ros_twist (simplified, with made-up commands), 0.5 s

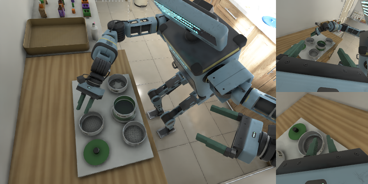R 709 68 101, 60 51 -62, 64 -77 0, 30. L 388 388 365, 47 -82 -32, -88 -48 -5, 110. Camera 700 451 771, -33 -47 -82, -90 42 13

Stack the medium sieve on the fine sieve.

right_twist: {linear: {x: 0.032, y: 0.032, z: -0.076}, angular: {x: 0.00, y: 0.00, z: 0.00}}
right_gripper: {position: 0.030}
left_twist: {linear: {x: 0.000, y: 0.000, z: 0.000}, angular: {x: 0.00, y: 0.00, z: 0.00}}
left_gripper: {position: 0.110}
